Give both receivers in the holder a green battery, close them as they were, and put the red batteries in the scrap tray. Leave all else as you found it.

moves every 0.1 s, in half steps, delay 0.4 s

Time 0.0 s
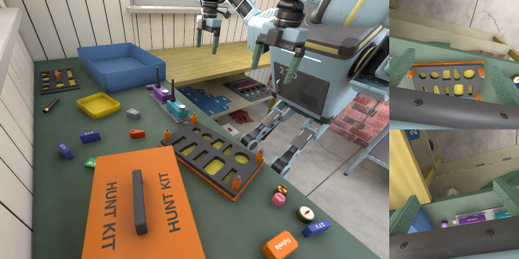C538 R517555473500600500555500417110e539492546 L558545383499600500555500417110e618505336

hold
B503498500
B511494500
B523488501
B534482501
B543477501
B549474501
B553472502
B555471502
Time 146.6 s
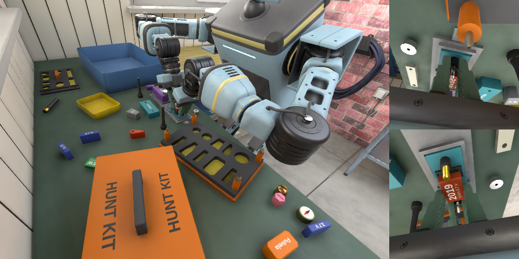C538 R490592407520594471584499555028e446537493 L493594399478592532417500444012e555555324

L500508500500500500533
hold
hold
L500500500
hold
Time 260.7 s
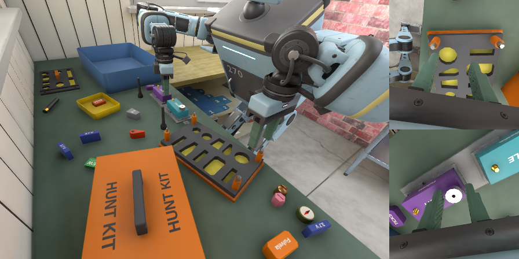C538 R475589429500600500527500404033e446528500 L544570335500600500417500444045e613538310

R500500500500476500500
R500500500500434500496
R500500500500406500500e499502502
R500500500500398500500
R500500500500398500500
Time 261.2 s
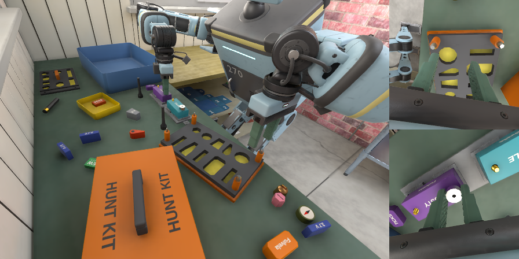C538 R475589429500600500529500404021e446529500 L544570335500600500417500444045e613538310

R500500500500398500500e500502500
R500500500500396500500
R500500500500396500500
R500500500500398500500
R500500500500398500500e500498500
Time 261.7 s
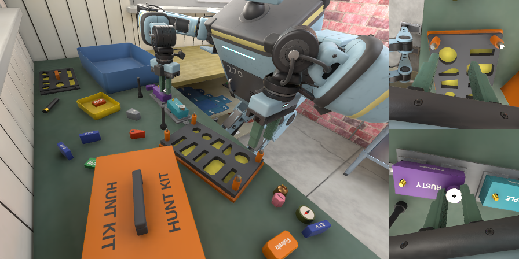C538 R475589429500600500593499462021e446530501 L544570335500600500417500444045e613538310

R500500500500396500500
R500500500500396500500
R500500500499398502500
R500500500499398502500e500502500
R500500500500396500500
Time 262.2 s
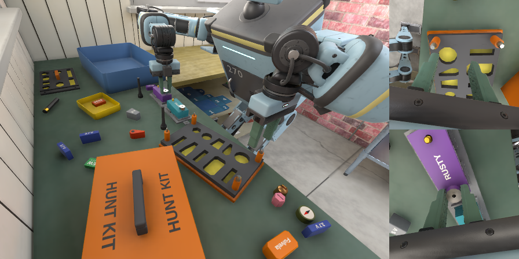C538 R475589429501600500583499556021e446531501 L544570335500600500417500444045e613538310

R500500500500396500500
R500500500500396500500e500500500
R500500500499396502500
R500500500499398502500
R500500500500398500500
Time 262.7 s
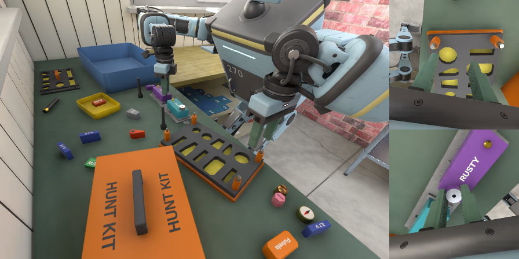C538 R475589429501600500499500600021e446533501 L544570335500600500417500444045e613537310

R500500500500396500500e499500502
R500500500500396500500
R500500500500396500500
R498500499500398500500
R500498500500422500500e499498502
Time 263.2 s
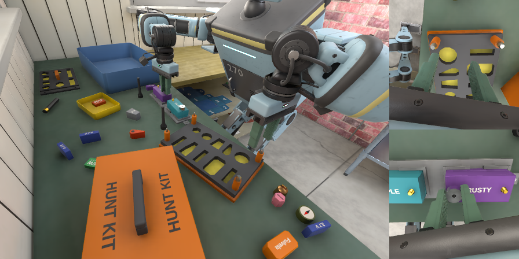C538 R475589429501600500416500554021e446534501 L544570335500600500417500444045e613537310

R500494500500462500500
R500492500
R500492500
R500494500
hold
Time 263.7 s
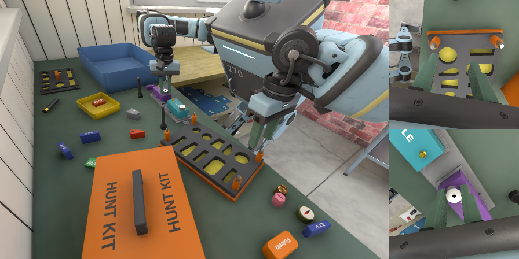C538 R475589429500600500404500473021e446534500 L544570335500600500417500444045e613538310

hold
hold
R503486499500502500490
R511474496500506500500
R531472485500524500500
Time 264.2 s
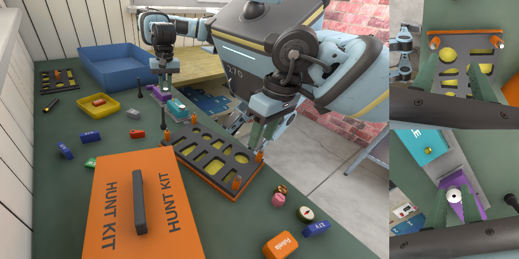C538 R475587429500600500404500472021e446533500 L544570335500600500417500444045e613538310

R550478472500546500500
R564490465500568500500e505480434
R570504461500582500500e508480427
R572512462500586500500e512486424
R570518461500588500500e516492424
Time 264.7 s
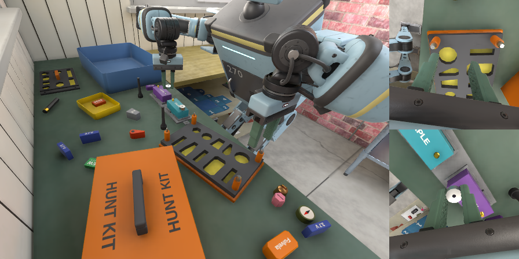C538 R481582426500600500400500491021e446530494 L544570335500600500417500444045e613538310

R566528464500590500500e516500429
R561538466498588499500e519508434
R549550474498574499500
R534558482500556500500
R517552490500532500500
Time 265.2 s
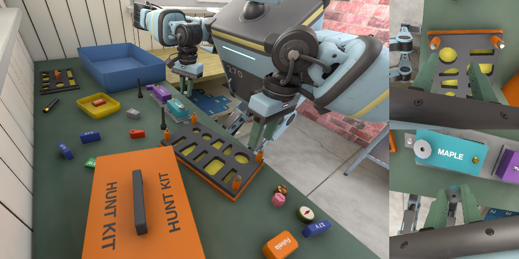C538 R500586415500600501425499566021e450527473 L544570335500600500417500444045e613538310

R506540496
R500526500
R499514502
hold
R500502500
